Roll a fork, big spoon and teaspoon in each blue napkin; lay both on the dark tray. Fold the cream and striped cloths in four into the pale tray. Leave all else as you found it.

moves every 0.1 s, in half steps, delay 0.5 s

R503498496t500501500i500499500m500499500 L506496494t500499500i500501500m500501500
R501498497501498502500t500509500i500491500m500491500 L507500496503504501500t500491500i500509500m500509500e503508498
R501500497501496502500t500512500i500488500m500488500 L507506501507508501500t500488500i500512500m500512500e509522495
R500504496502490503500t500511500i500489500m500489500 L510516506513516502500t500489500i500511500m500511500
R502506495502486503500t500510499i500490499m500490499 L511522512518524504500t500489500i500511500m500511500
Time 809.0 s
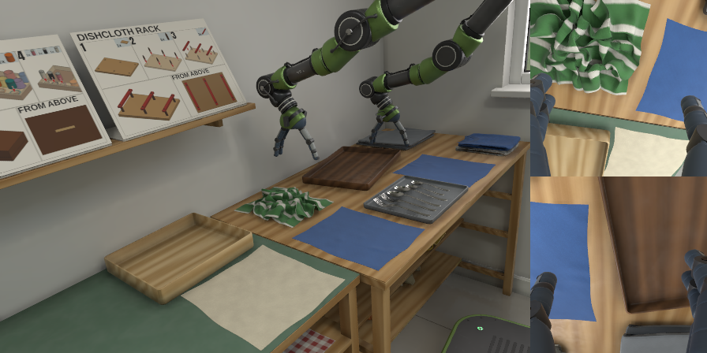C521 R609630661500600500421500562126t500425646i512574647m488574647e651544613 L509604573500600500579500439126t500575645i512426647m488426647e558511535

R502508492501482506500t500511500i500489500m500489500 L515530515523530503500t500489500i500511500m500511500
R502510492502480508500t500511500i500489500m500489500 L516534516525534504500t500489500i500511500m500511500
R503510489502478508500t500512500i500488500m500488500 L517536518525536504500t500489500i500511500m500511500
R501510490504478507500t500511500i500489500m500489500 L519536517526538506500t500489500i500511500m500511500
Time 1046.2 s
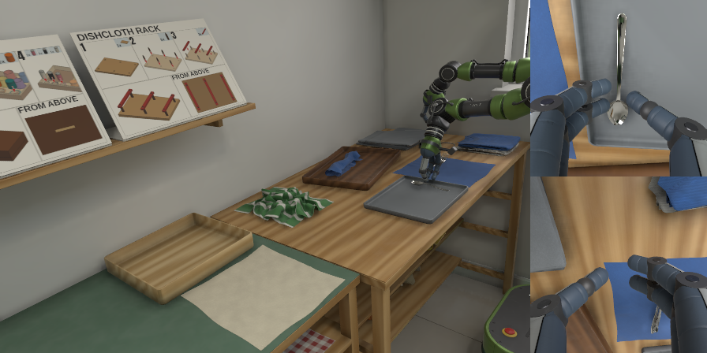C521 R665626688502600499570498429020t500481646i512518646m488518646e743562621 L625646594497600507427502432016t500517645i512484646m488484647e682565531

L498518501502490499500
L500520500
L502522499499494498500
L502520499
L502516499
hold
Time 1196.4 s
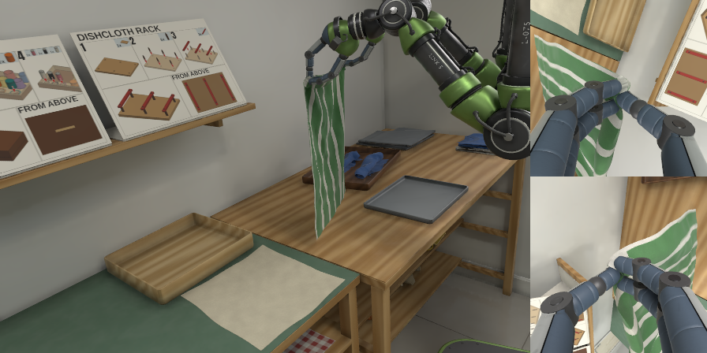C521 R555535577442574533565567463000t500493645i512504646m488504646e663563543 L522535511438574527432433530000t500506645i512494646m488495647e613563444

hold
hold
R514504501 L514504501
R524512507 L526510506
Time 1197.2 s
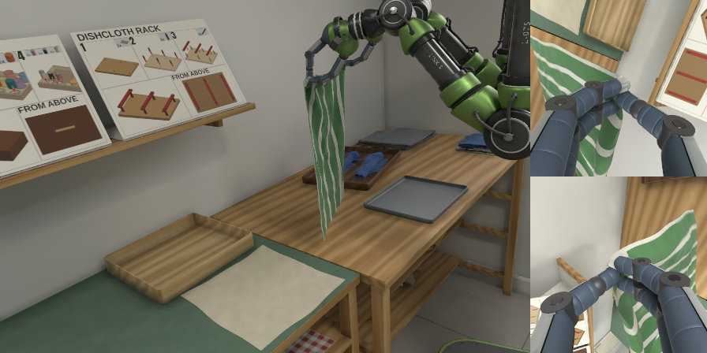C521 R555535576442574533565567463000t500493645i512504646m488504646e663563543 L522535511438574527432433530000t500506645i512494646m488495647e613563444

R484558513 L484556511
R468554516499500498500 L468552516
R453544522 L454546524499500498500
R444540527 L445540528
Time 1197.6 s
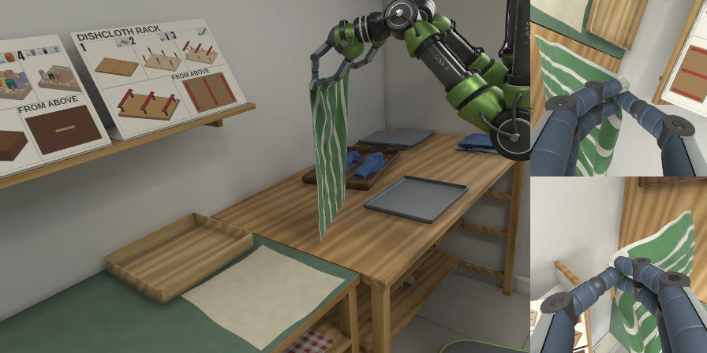C521 R559538578442574533565567463000t500493645i512504646m488504646e669563542 L526538512438574527432433530000t500506645i512494646m488495647e616563441

R441538530499500498500 L443538529499500498500
R443538529 L442538528499500498500
R448540527499500498500 L448542527
R452542525499500498500 L451544523499500498500
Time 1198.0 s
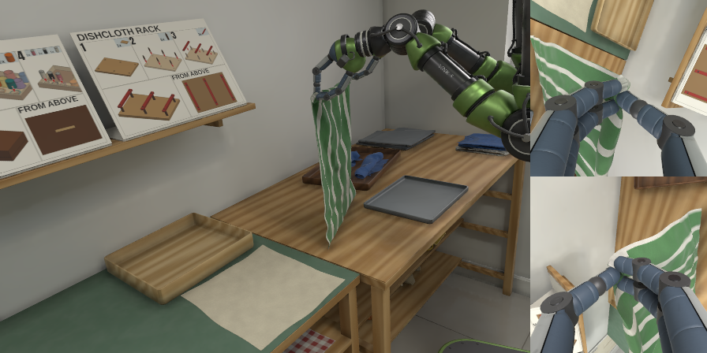C521 R558547580442575533565567463000t500493645i512504646m488504646e674562541 L525547514439575526432433530000t500506645i512494646m488495647e618562438

R454546524499500498500 L454546524
R455548523 L455546523499500498500
R455550523499500498500 L455548523499500498500
R455550523499500498500 L455550523
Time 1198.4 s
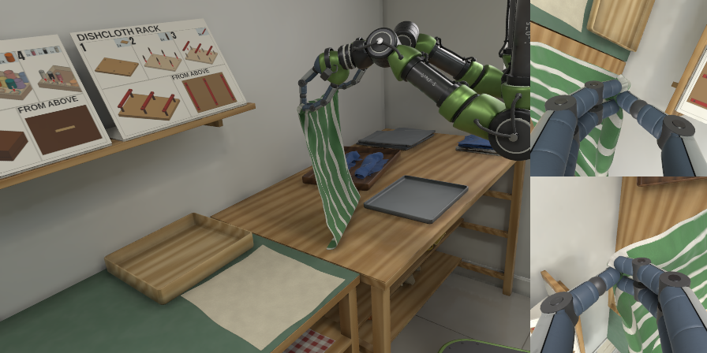C521 R549554585443575532566566463000t500493645i512504646m488504646e667563542 L516553518440576526431435530000t500506645i512494646m488495647e614563443

R457550522499500498500 L457552522499500498500
R457550522498500497500 L457552522499500498500
R457550522 L456552520498500497500
R457552522 L457550522
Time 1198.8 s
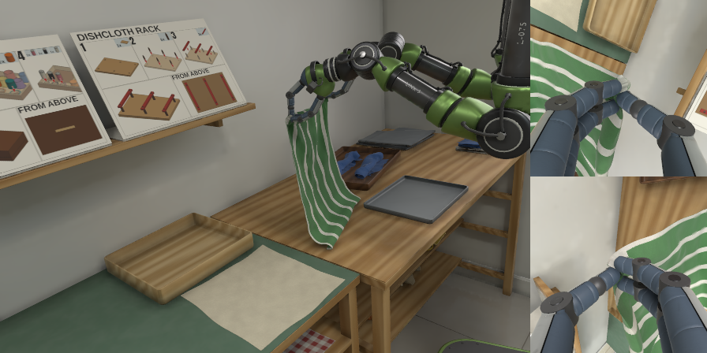C521 R541561589444576532566565462000t500493645i512504646m488504646e661563544 L508561522441576525430435531000t500506645i512494646m488495647e610563447

R457552522499498498500 L457552522
R457552522 L457552522501500497500
R457550522499500498500 L457552522501500497500
R457550522498500497500 L456550520498500497500
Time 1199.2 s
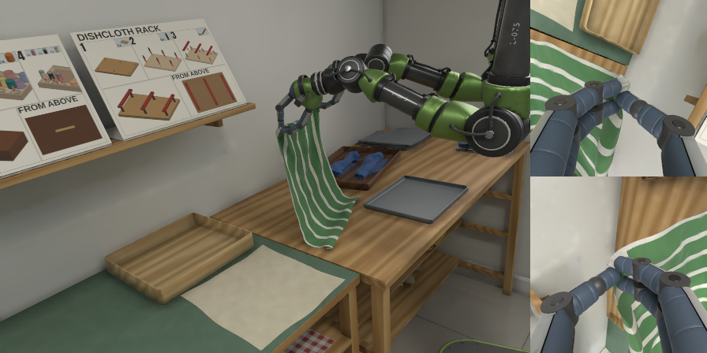C521 R533570592445577531567563462000t500493645i512504646m488504646e655563545 L500569526442577525429437531000t500506645i512494646m488495647e606562451

R457550522 L457550522498500497500
R457550522498500497500 L457550522498500497500
R457550522498500497500 L455548523
R455548523498500497500 L457550522498500497500
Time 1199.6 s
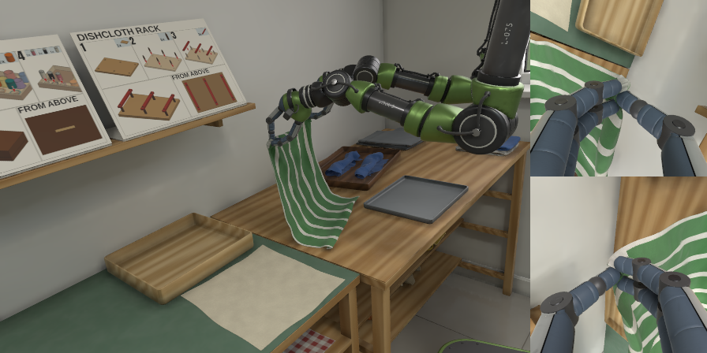C521 R526578596446578530568562462000t500493645i512504646m488504646e649562547 L493578530443578524428438532000t500506645i512494646m488495647e602562455

R455550523496500497500 L455548523498500497500
R454550521498500497500 L457550522498500497500
R457550522498500497500 L456550520500500496500
R457550522498500497500 L459552521500500496500
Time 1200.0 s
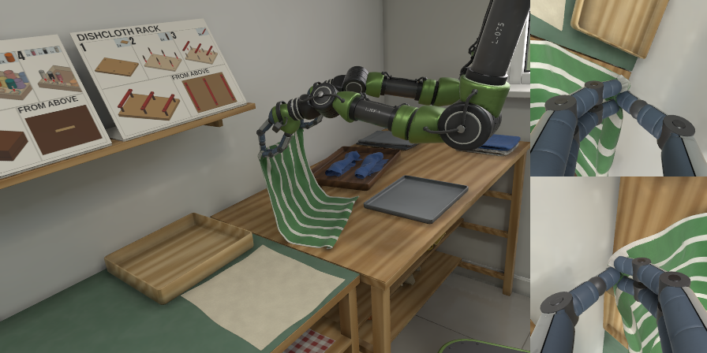C521 R519587600447580530569560461000t500493645i512504646m488504646e643561550 L486586533445580524427440532000t500506645i512494646m488495647e596560459

R459552521498500497500 L459552521498500497500
R459552521498500497500 L459552521498500497500
R462552519497500495500 L462550519497500495500
R466548517497500495500 L466548517499500494500
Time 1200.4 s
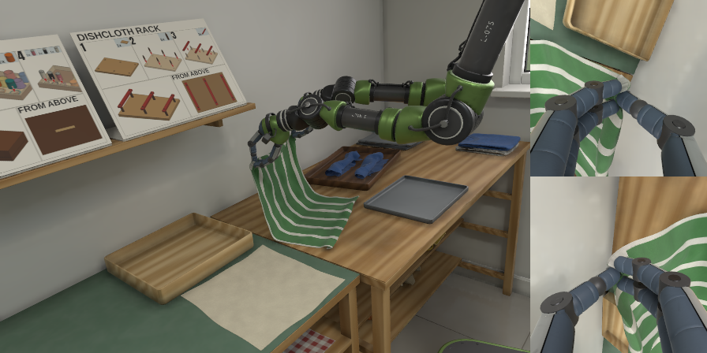C521 R511595603449581529571558460000t500493645i512504646m488504646e634558553 L478595537446581523426442533000t500506645i512494646m488495647e589558464

R474540515497500495500 L473540513497500495500
R481530511 L480532509497500495500
R491518505498500497500 L490518506
hold
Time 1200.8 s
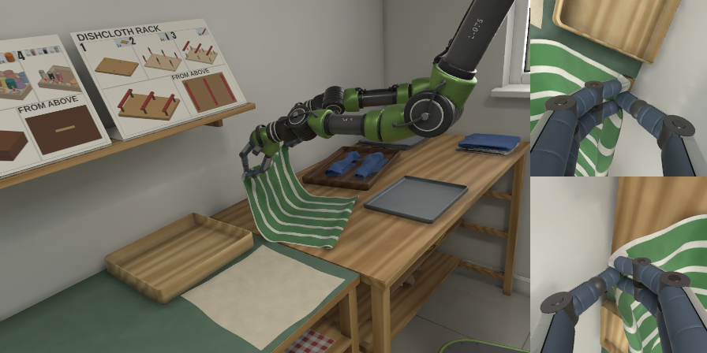C521 R504604607451583528572556459000t500493645i512504646m488504646e625554556 L471604541448583522424444533000t500507645i512494646m488495647e581554470

R502500499
hold
hold
hold
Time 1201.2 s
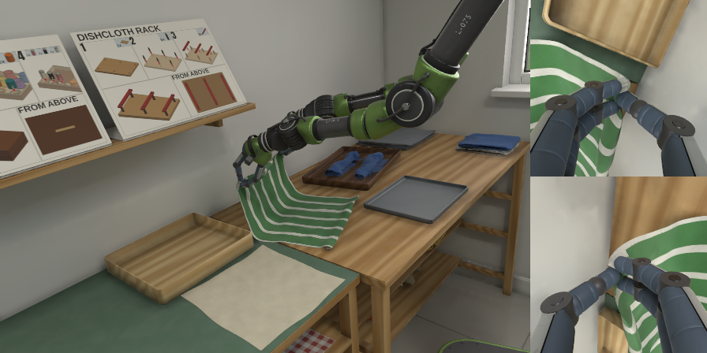C521 R499611610453584527573554458000t500493645i512504646m488504646e617550559 L466611543451584521423446534000t500507645i512494646m488495647e573549475

hold
hold
R503494496 L502494495
hold
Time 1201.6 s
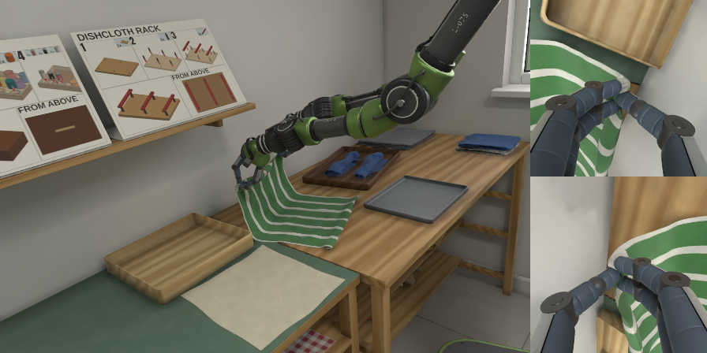C521 R498613610454585526574553458000t500493645i512504646m488504646e615549560 L465613544451585520422447534000t500507645i512494646m488495647e572548476

hold
R503496498
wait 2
R511488496 L510488494
R518476492 L518478492
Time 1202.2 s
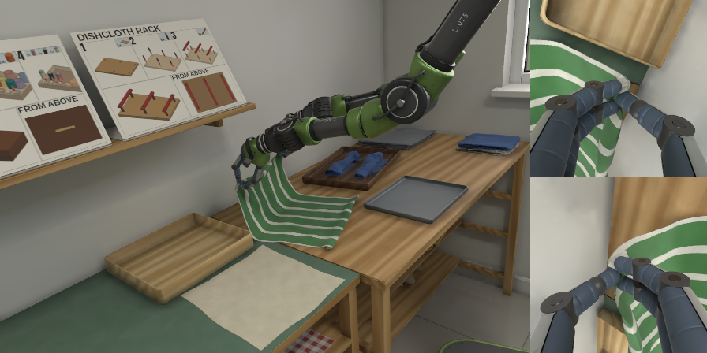C521 R498613610454585526574553458000t500493645i512504646m488504646e615549560 L465612543451585521422447534000t500507645i512494646m488495647e572548476

R532462487501500502500 L529462486501500502500
R540450482 L539450483
R547440478 L547440478
R551436476501500502500 L551436476501500502500
R553434475 L553434475
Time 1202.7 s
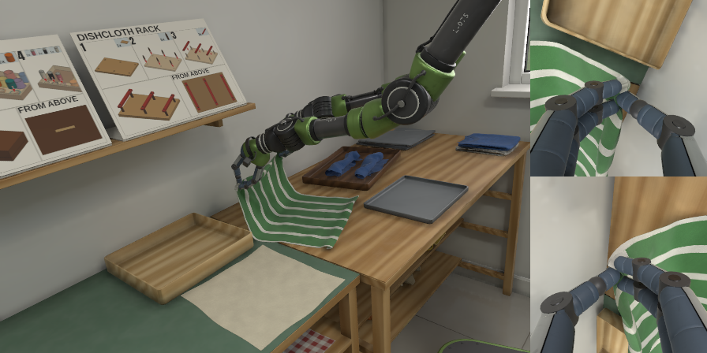C521 R498612609454585526574553458000t500493645i512504646m488504646e615549560 L465612543451585520422447534000t500507645i512494646m488495647e572548476

R553434475502500503500 L554434474502500503500
R554434474 L554434474
R554434474 L554436474
R556436473499498503500 L554436474501500502500
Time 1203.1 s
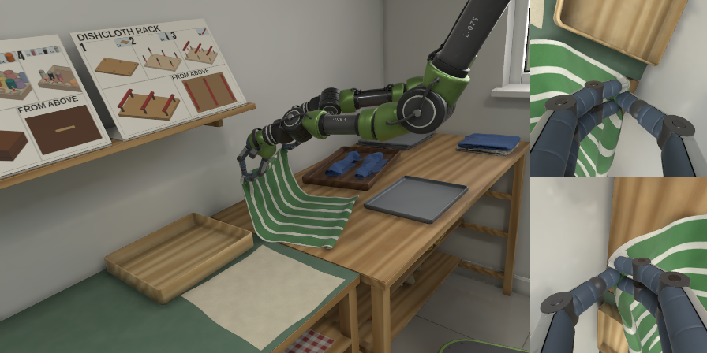C521 R504604607454585526573553458000t500493645i512504646m488504646e623553557 L471604541451584521423447534000t500507645i512494646m488495647e579553471

R556436473 L556436473
R556438473 L556436473
R556436473 L555436472
R556436473 L555438472
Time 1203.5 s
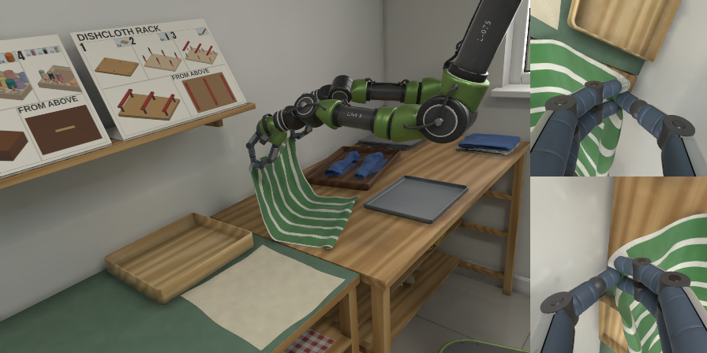C521 R512594603452584527573555459000t500493645i512504646m488504646e633558553 L479594537449584521423445533000t500507645i512494646m488495647e588557465

R556436473499500498500 L555438472501500497500
R558438472498500497500 L555438472500500496500
R557438471 L557438471
R557440471497500495500 L557438471498500497500
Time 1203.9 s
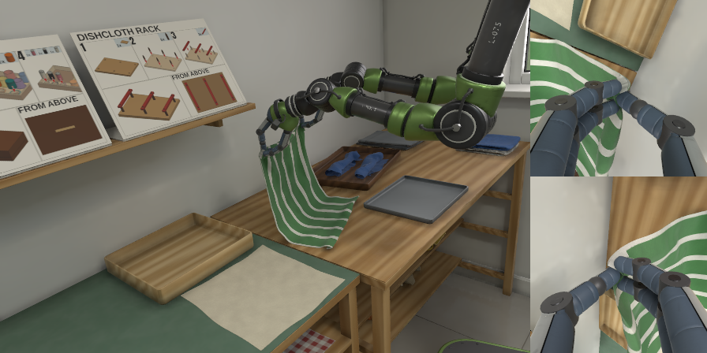C521 R521584599451583526572556459000t500493645i512504646m488504646e642560550 L488584533449583522424444533000t500507645i512494646m488495647e595560460

R557440471 L559440470497500495500
R559440470497500495500 L559440470
R560440471 L559440470497500495500
R559440470497500495500 L559440470
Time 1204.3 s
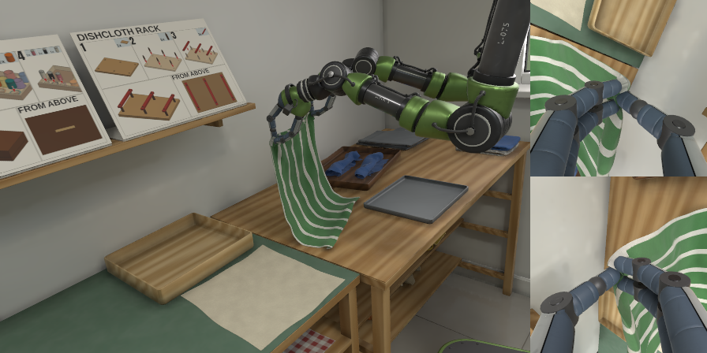C521 R530574595452584526573555459000t500493645i512504646m488504646e648562548 L497574528450584522423445533000t500507645i512494646m488495647e600561456

R559440470 L557440471497500495500
R559438470497500495500 L559440470497500495500
R559440470497500495500 L559440470496500493500
R559440470496500493500 L559438470498500492500
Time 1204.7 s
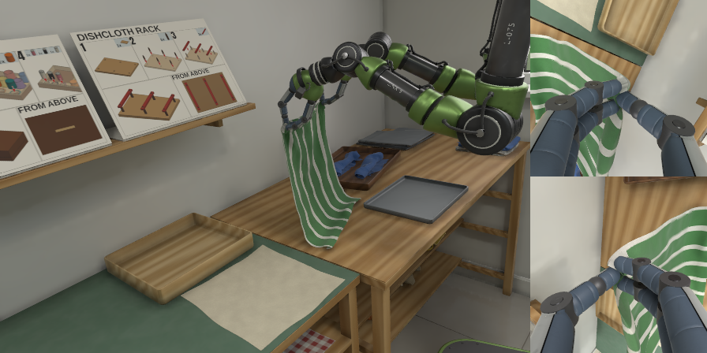C521 R539564590454585525574553458000t500493645i512504646m488504646e653562546 L506564524452585521422448534000t500507645i512494646m488495647e604562453

R560442471496500493500 L557440471498500492500
R558446472496500493500 L557446471498500492500
R556454473496500493500 L555454472
R548464475 L550464474497500495500
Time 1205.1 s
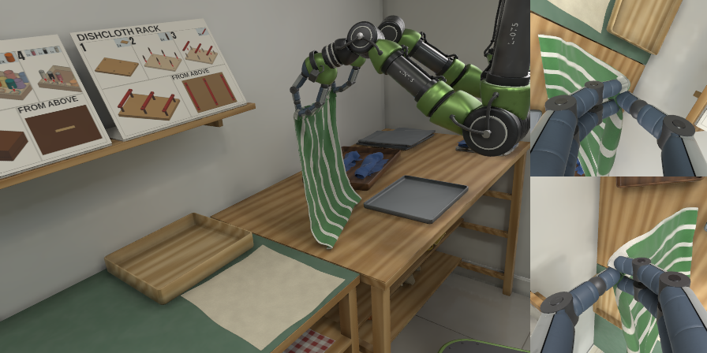C521 R548555586456586524575550458000t500493645i512504646m488504646e656563545 L515555519454587520421450534000t500507645i512494646m488495647e606562451

R541474479497500495500 L541474479
R528484484 L527484487498500497500
hold
L505496497
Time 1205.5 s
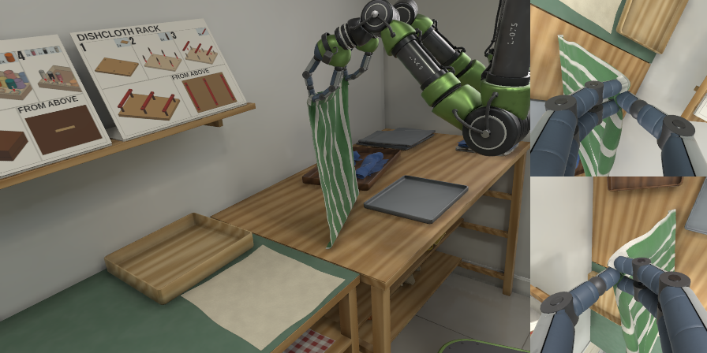C521 R558546581459588522577547457000t500493645i512504646m488504646e656563545 L524546515458589519419454535000t500507645i512494646m488495647e606562451

hold
hold
hold
hold
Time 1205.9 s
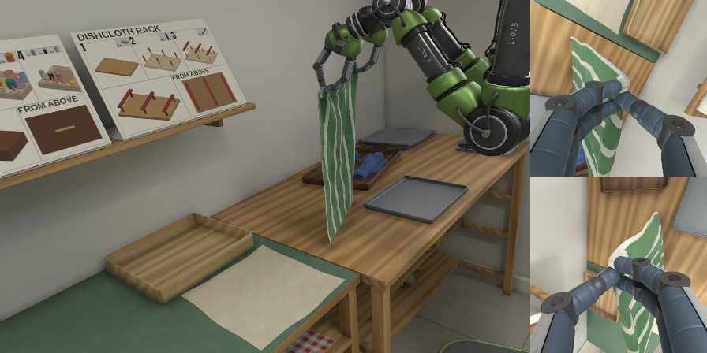C521 R564542578461590521578544456000t500493645i512504646m488504646e657563545 L530542512459590518418456535000t500507645i512494646m488495647e607562451

hold
R502500499 L503500498
hold
hold
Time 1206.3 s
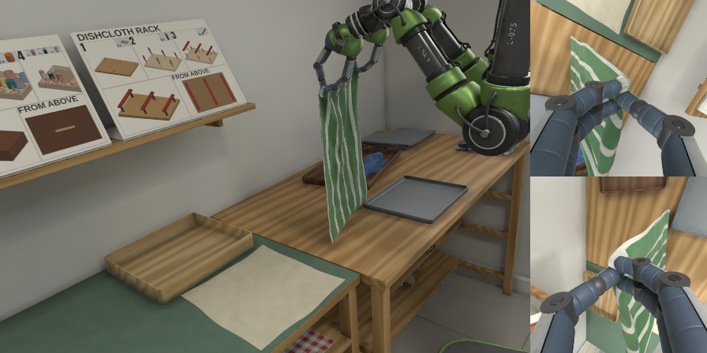C521 R564542578461590521578544456000t500493645i512504646m488504646e656563545 L530542512460590518418456536000t500507645i512494646m488495647e607562451

L502500499
hold
hold
hold
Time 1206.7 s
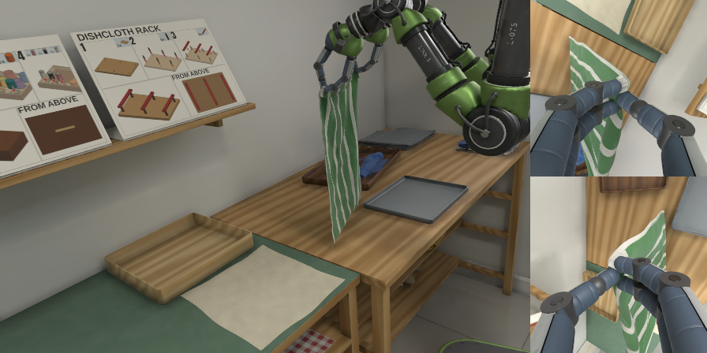C521 R564542578461590521578544456000t500493645i512504646m488504646e656563545 L531542511460590518418456536000t500507645i512494646m488495647e607562451

hold
hold
hold
hold
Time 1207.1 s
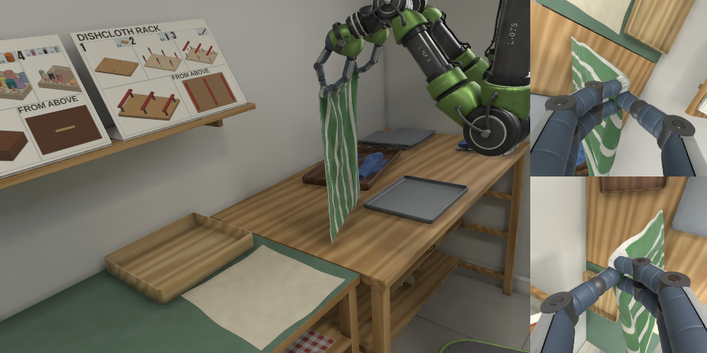C521 R564542578461590521578544456000t500493645i512504646m488504646e656563545 L531542511460590518418456536000t500507645i512494646m488495647e607562451

hold
hold
hold
hold
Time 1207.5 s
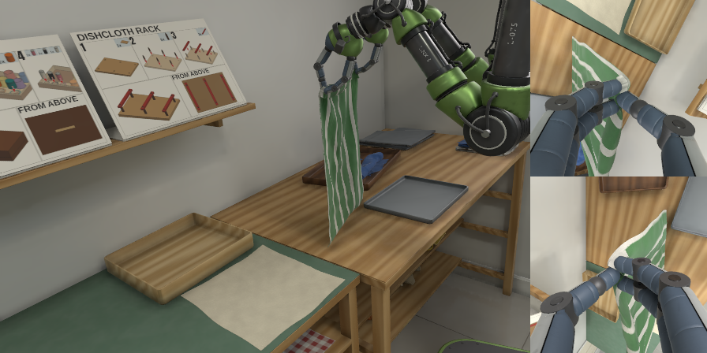C521 R564542578461590521578544456000t500493645i512504646m488504646e656563545 L530542511460590518418456536000t500507645i512494646m488495647e607562451

hold
hold
R503494498 L503494498
R503482498e500482500 L503482498e500482500
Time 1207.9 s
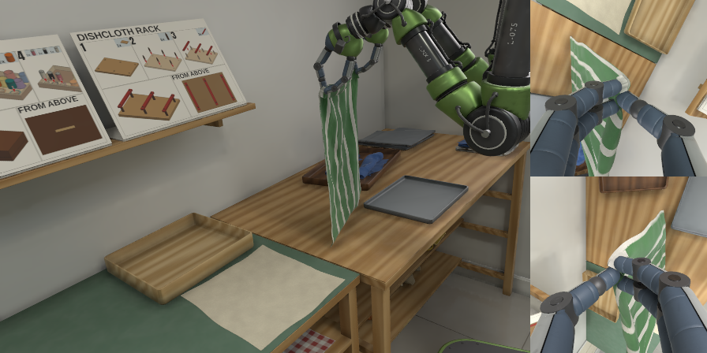C521 R564542578461590521578544456000t500493645i512504646m488504646e656563545 L530542511460590518418456536000t500507645i512494646m488495647e607562451

R503466498e500466500 L502466499e500466500
R502456499e502454499 L502456499e502454499
R502462499e502460499 L502460499e502460499
R503476498
hold
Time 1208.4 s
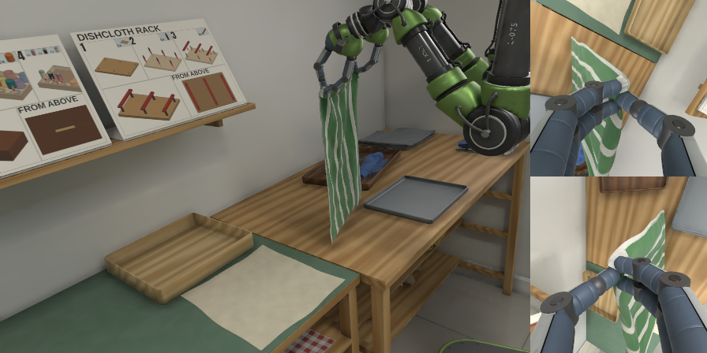C521 R564542578461590521578544456000t500493645i512504646m488504646e656563545 L531542511460590518417456536000t500507645i512494646m488495647e607562451

hold
hold
hold
R502498499
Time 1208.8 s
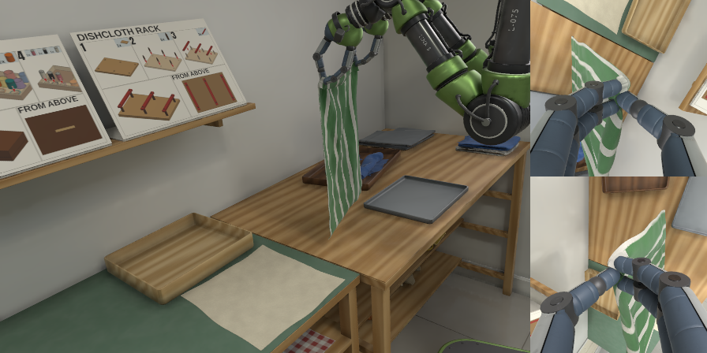C521 R564536578461590521578544456000t500493645i512504646m488504646e656557545 L531536512460590518418456536000t500507645i512494646m488495647e607557451

hold
hold
hold
hold
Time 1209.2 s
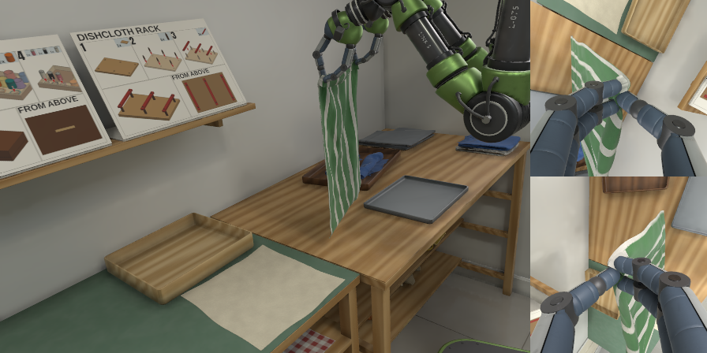C521 R564535578461590521578544456000t500493645i512504646m488504646e657556545 L530535512460590518417456536000t500507645i512494646m488495647e607556451

R503498498 L505500497
R506498494499502498500 L507500496499500498500
R510500492500502496500 L510500494498500497500
R511500491499502494500 L514500492497498495500
R513500490498502492500 L516500491496498493500
R513502490496502493500 L516502491496498493500
R513502490496502493500 L516502491496498493500
